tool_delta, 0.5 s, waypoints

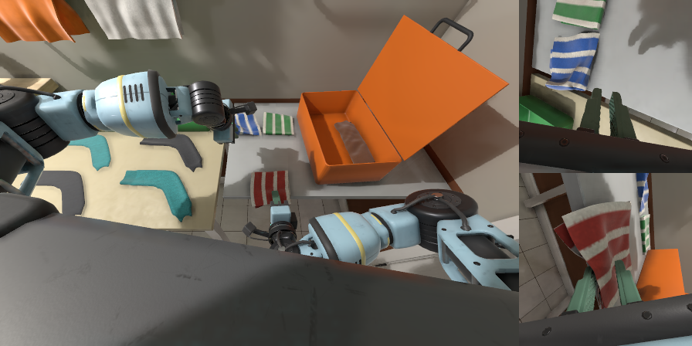R 50 505 228, -4 43 90, -3 -90 43, 26. L -83 414 426, 15 86 48, 1 49 -87, 13. Base. Head 9 57. Camera 1300, 0 84 54, 100 0 0

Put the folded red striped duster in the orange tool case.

R500499499498500499496 L500500500500500500500 B500500500 E500500
